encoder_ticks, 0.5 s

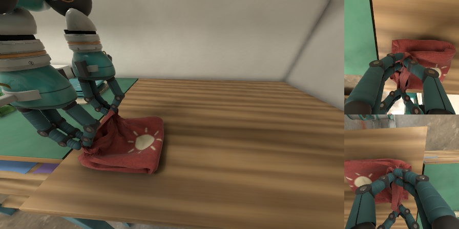R joints 96 -8 -79 62 84 -83 -4, 339 223 72, 0 0 -100, -4 100 0, 0, tips 0 -22 144, 12 -9 142, -12 -9 142. L joints 75 60 -71 101 -96 82 -31, 456 217 77, -1 0 -100, 5 -100 0, 0, tips 0 11 146, 12 -4 147, -12 -4 147. Torso joints 483. Base. Head 6 36. Camera 195 9 255, 81 8 -58, 10 -100 0
3144,1961,1154,2753,3003,1105,2002,0,0,-22,144,12,-9,142,-12,-9,142,2899,2734,1235,3199,955,2977,1700,0,0,11,146,12,-4,147,-12,-4,147,483,0,0,2048,2112,2453

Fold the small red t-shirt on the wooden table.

3125,1907,1138,2660,2985,1132,1963,0,0,-20,143,12,-9,142,-12,-9,142,2868,2733,1223,3172,932,2944,1669,1,0,-18,129,12,19,134,-12,18,134,483,0,0,2048,2112,2453
